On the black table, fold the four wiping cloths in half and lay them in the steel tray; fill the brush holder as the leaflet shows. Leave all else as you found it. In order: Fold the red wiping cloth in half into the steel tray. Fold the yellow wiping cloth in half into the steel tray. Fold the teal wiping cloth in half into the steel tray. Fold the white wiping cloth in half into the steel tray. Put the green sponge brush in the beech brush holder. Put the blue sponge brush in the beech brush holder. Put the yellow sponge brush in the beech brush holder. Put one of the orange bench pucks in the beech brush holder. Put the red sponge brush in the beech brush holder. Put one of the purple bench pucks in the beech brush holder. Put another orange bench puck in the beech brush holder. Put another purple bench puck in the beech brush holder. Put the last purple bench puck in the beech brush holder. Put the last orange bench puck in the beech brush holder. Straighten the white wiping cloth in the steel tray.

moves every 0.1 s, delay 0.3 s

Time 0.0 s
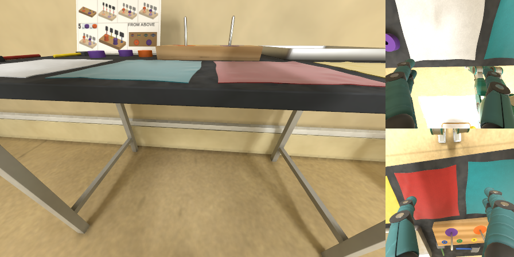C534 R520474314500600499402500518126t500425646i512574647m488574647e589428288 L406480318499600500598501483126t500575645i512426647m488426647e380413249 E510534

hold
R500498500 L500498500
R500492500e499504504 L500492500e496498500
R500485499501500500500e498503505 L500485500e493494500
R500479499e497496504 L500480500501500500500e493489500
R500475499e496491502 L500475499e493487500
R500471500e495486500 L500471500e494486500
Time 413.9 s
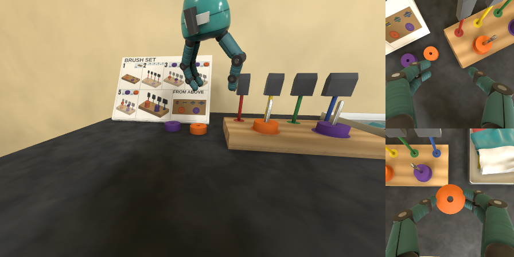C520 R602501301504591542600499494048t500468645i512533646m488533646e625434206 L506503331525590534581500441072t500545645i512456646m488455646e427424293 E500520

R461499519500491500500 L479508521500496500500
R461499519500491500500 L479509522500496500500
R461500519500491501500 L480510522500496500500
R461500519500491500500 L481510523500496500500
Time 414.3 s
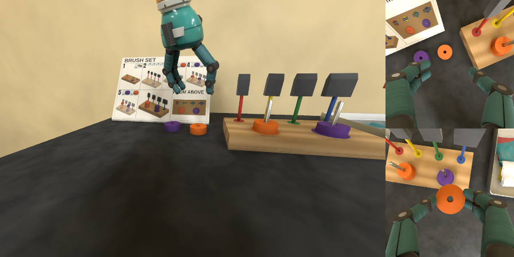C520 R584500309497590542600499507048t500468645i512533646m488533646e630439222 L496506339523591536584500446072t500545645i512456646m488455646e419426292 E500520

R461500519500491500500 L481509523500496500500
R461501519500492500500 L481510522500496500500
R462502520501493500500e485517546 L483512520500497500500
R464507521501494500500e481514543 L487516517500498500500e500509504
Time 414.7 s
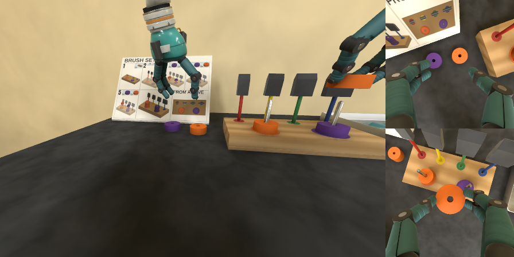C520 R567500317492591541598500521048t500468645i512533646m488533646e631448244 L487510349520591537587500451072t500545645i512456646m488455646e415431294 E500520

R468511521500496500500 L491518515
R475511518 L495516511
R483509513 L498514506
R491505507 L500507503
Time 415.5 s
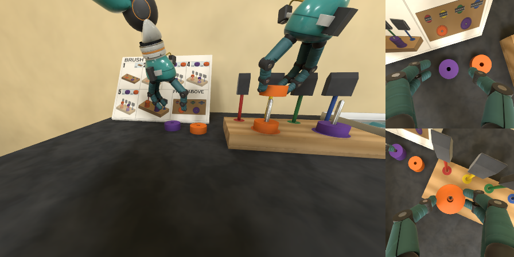C520 R544505331487591540595500531048t500468645i512533646m488533646e618460275 L479520360519591537589500455072t500545645i512456646m488455646e414439297 E500520

R500502500 L500502500
R501502500 L500505499
R501503500 L500506499
R500504500 L500506499
R500505500 L499506499
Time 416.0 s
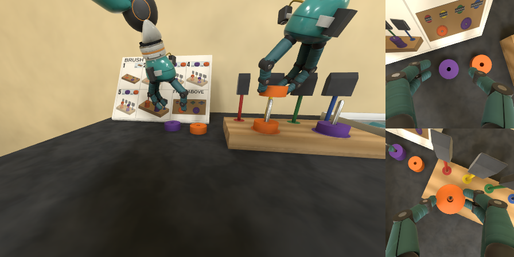C520 R544506331487591540595500531048t500468645i512533646m488533646e618461275 L479521360519591537589500455072t500545645i512456646m488455646e414439297 E500520

R500504500 L499506499
R500504500 L500505500
R500505500 L501505500
R500505500 L500506500
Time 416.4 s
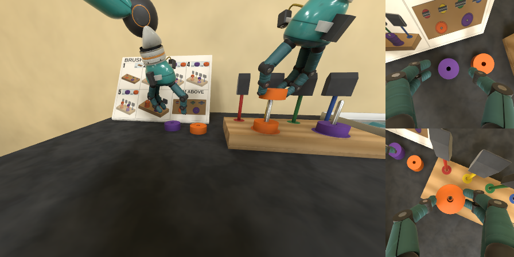C520 R544508331487591540595500531048t500468645i512533646m488533646e619462275 L479524360519591537589500455072t500545645i512456646m488455646e414440298 E500520

R500505500 L500506500
R500505500 L500506500
R500504500 L500505500
R499504500 L500505500
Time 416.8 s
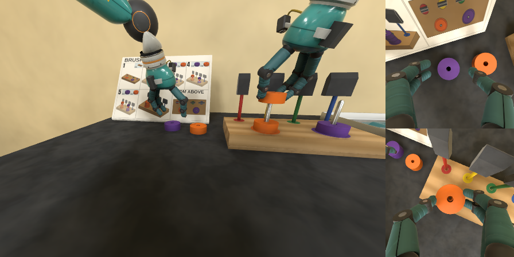C520 R544510331487591540595500531048t500468645i512533646m488533646e619463275 L479526360519591537589500455072t500545645i512456646m488455646e414442298 E500520

R499504500 L500506500
R500505500 L500506500
R500504500 L500505500
R500504500 L500506500
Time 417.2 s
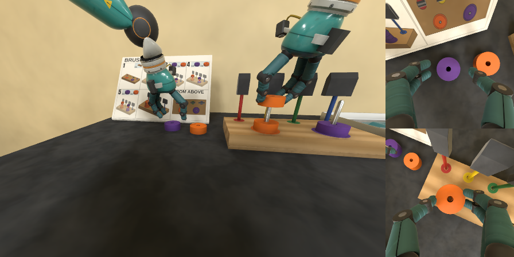C520 R544512331487591540595500531048t500468645i512533646m488533646e619463275 L479528360519591537589500455072t500545645i512456646m488455646e414442299 E500520

R500505500 L499506500
R500505500 L499506500
R500504500 L500505500
R501504500 L500505500
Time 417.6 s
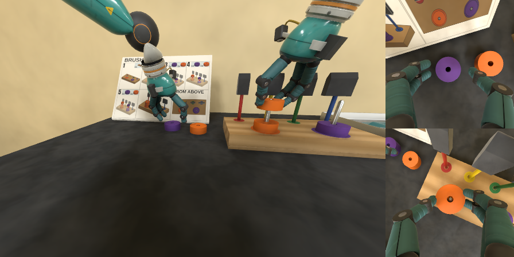C520 R544514331487591540595500531048t500468645i512533646m488533646e619465275 L479531360519591537589500455072t500545645i512456646m488455646e415444299 E500520

R501505500 L500505500
R500505500 L500506500
R499504500 L500506500
R500505500
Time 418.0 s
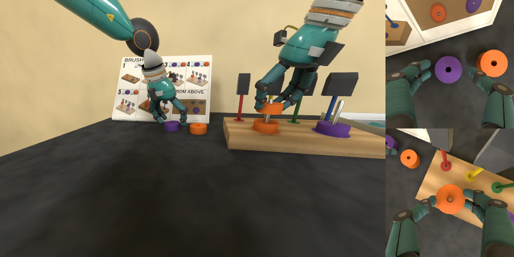C520 R544516331487591540595500531048t500468645i512533646m488533646e619466275 L479533360519591537589500455072t500545645i512456646m488455646e415445300 E500520

R500506500
R500506500
R500505500
R500504500
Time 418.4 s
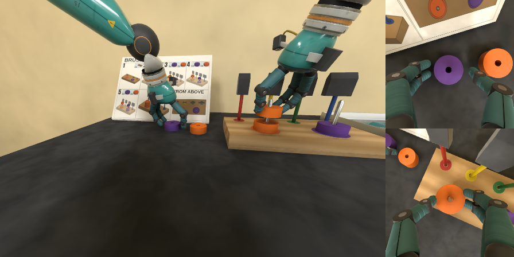C520 R544518331487591540595500531048t500468645i512533646m488533646e619466275 L479535360519591537589500455072t500545645i512456646m488455646e415446300 E500520

R500503500
R500503500
R500503500
R500504500
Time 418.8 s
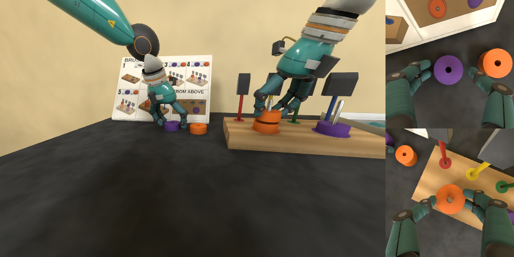C520 R544521331487591540595500531048t500468645i512533646m488533646e619468275 L479535360519591537589500455072t500545645i512456646m488455646e415446300 E500520

R500503500
hold
hold
hold
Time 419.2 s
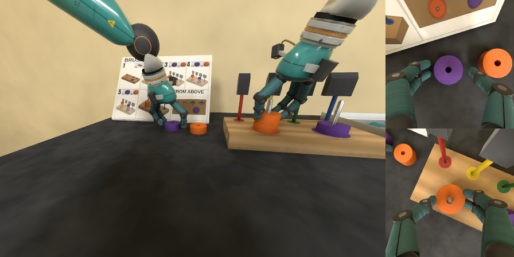C520 R544522331487591540595500531048t500468645i512533646m488533646e619468275 L479535360519591537589500455072t500545645i512456646m488455646e415446300 E500520

Rt500508499i500493499m500493499 Lt500495500i500505500m500505500
Rt500501500i500499500m500500501
Rt500498500i500502500m500502500 Lt500495500i500505500m500505500
Rt500497500i500503500m500503500 Lt500495500i500505500m500505500
Rt500497500i500504500m500504500 Lt500495500i500505500m500505500
Rt500492500i500507500m500507500 Lt500495500i500505500m500505500
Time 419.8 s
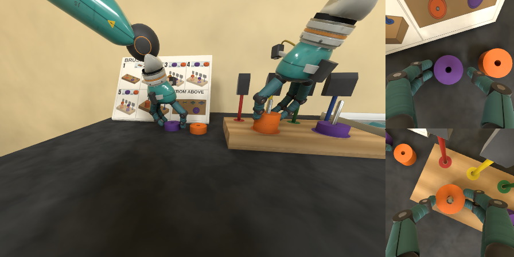C520 R544522331487590541595500531050t500467645i512534647m488533647e619468275 L479535360519591537589500455065t500541645i512460646m488459646e415446300 E500520

Rt500490500i500509500m500509500 Lt500495500i500505500m500505500
Ri500507500 Lt500495500i500505500m500505500
Lt500495500i500505500m500505500
Lt500501500i500499500m500505500
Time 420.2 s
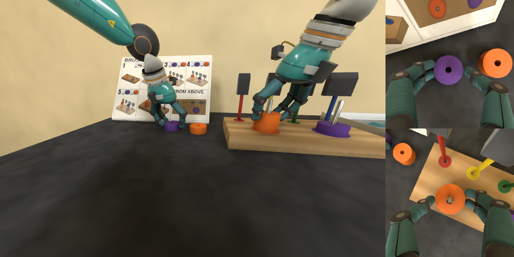C520 R544522331487591540595500531060t500461645i512539647m488538647e619468275 L479535360519591537589500455055t500536645i512464646m488464646e415446300 E500520

Lt500497500i500502500m500502500
Lt500490498i500507499m500506499
Lt500483496i500512498m500510498
Lt500482495i500513497m500512497
Lt500482495i500514497m500513497
hold
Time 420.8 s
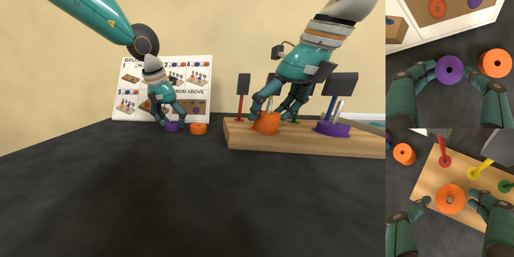C520 R544522331487591540595500531072t500455645i512544647m488544647e619468275 L479535360519591537589500455049t500533646i512467647m488468646e415446300 E500520

hold
R500492500 L500491499
R500483499 L501481498e497487495
R501475496 L503470495e497480493
R503471492e500490497 L506464491500501500500e497478491
R505472487e507484490 L511464486500502500500
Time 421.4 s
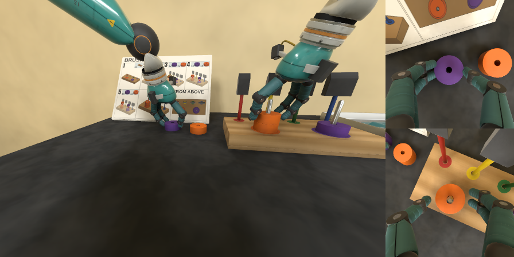C520 R544521331487591540595500531072t500455645i512544647m488544647e619468275 L479534360519591537589500455047t500532645i512467646m488468646e415446300 E500520

R507476484 L516468482500502500500
R512477484 L521469480500503500500
R517484484500501500500 L524475477500504500500
R523489486500503500500 L529480476500504500500
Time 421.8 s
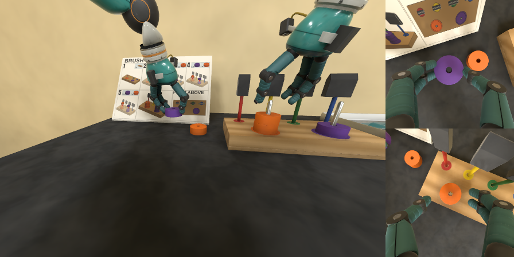C520 R545510328487591540595500531072t500455645i512544647m488544647e620463273 L481521356519591537588500453047t500532645i512467646m488468646e414437296 E500520

R528493487499503500500 L531484475500505500500
R531495489500503500500 L532487475500505500500
R533496489500503500500 L532488475500505500500e521488498
R533496489500503500500 L534489477499505500500e524488498
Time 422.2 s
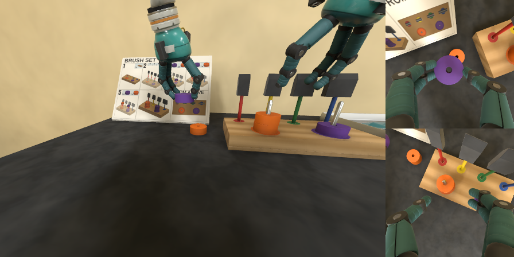C520 R554502320488590541596500529072t500455645i512544647m488544647e627454259 L494508344522591536585500448047t500532645i512467646m488468646e419429294 E500520

R533496488500503500500 L536491479499505500500
R534497488499504500500 L538493483500506500500
R535499488499504500500 L540496485500506500500
R535498489500504500500 L540496486500506500500
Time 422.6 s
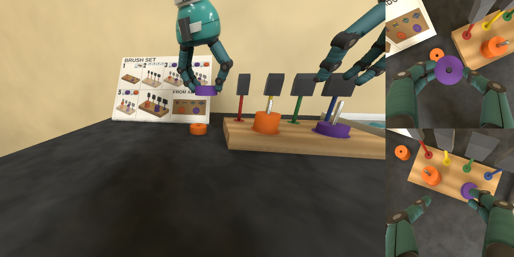C520 R569499315490590542597500524072t500455645i512544647m488544647e632446240 L509502334525591534581500441047t500532645i512467646m488468646e430424293 E500520

R535498489500504500500 L541496487500506500500
R535499488500504500500e494489465 L541497488500506499500e534502498
R535499488500503500500 L541498489500506499500e534504498
R533499489500503500500 L542498491501506500500
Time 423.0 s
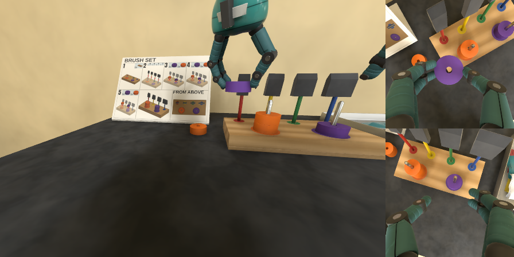C520 R582499311492591542598500519072t500455645i512544647m488544647e631440226 L524501328527591532576500435047t500532645i512467646m488468646e440425294 E500520

R532500489500504500500 L542499494501506500500
R532500490500504500500 L542501497500506500500
R532500490499503500500 L543501499500506499500
R531500490500503500500 L543501501500506499500
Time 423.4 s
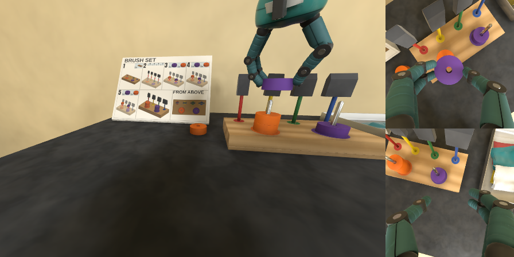C520 R599498305494590542599500513072t500455645i512544647m488544647e627435209 L545499323530591529569501428047t500532645i512467646m488468646e459428293 E500520

R530500490500503500500 L542502502500506500500
R529500489500503499500 L541506504501504500500
R528500490 L539509507501502499500
R522500492e499504492 L531510507
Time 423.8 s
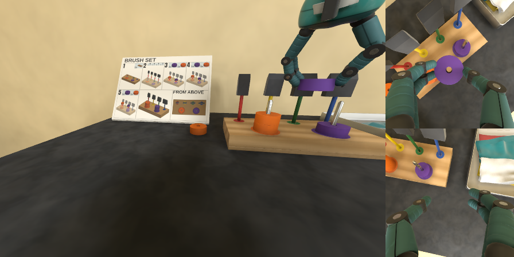C520 R611498301496591542600501509072t500455645i512544647m488544647e624433203 L561500323533591526563500422047t500532645i512467646m488468646e471435292 E500520

R515500495 L521508507501501500500
R508500497 L510504504
hold
L500499501
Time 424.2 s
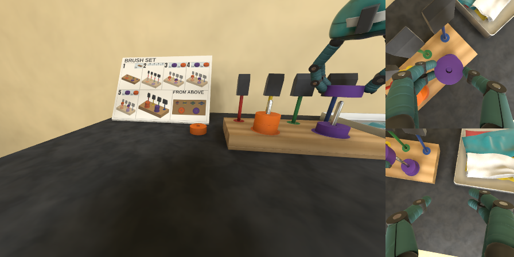C520 R624498297497590543600500506072t500455645i512544647m488544647e623434198 L579504325534591525559500420047t500532645i512467646m488468646e491449284 E500520

hold
hold
hold
L500500501
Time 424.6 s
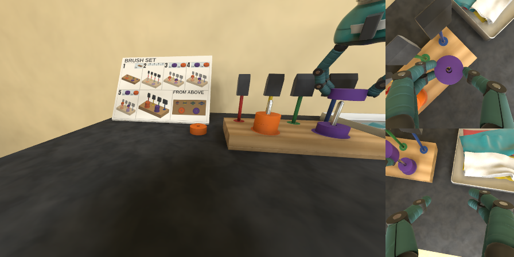C520 R625498296498590542600500506072t500455645i512544647m488544647e623434197 L580505326534591525559500419047t500532645i512467646m488468646e492450283 E500520

L500501501
L500504501
L500505500
L500506500
L500506500
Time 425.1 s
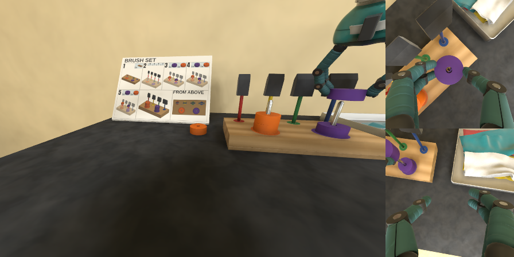C520 R625498296498591542600500506072t500455645i512544647m488544647e623434197 L580505326534591525559500419047t500532645i512467646m488468646e492450283 E500520

L500506500
L500506500
L500506500
L500505500
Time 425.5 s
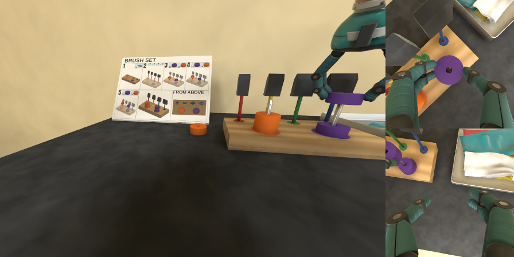C520 R625498296498591542600500506072t500455645i512544647m488544647e623434197 L580508327534591525559500419047t500532645i512467646m488468646e492451284 E500520

L500505500
L500505500
L500505500
L500506500
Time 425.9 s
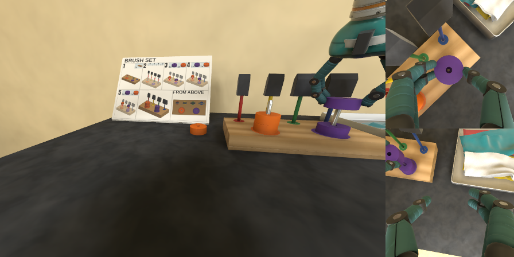C520 R625498296498591542600500506072t500455645i512544647m488544647e623434197 L580510327534591525559500419047t500532645i512467646m488468646e492452284 E500520

L500506499
L500506499
L500505500
L500505500
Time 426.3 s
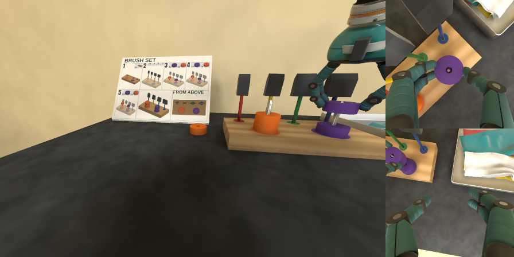C520 R625498296498591542600500506072t500455645i512544647m488544647e623434197 L580513327534591525559500419047t500532645i512467646m488468646e492453284 E500520

L500505500
L500506500
L500506500
L500505500
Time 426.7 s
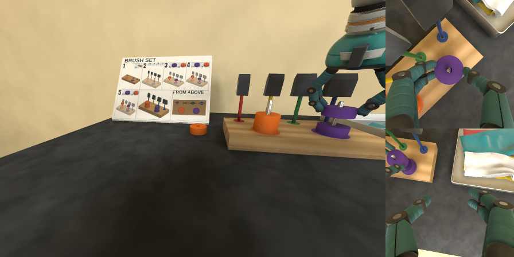C520 R625498296498591542600500506072t500455645i512544647m488544647e623434197 L580515326534591525559500419047t500532645i512467646m488468646e492454284 E500520

L500504500
L500504500
L500504500
L500503500
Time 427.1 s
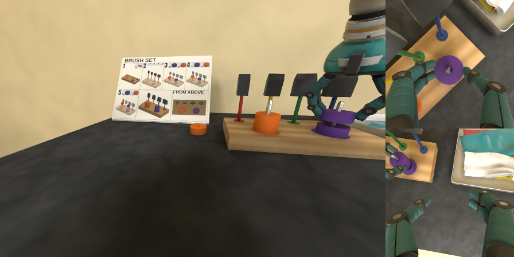C520 R625498296498591542600500506072t500455645i512544647m488544647e623434197 L580518326534591525559500419047t500532645i512467646m488468646e492456285 E500520

L500503500
L500503500
L500501500
hold
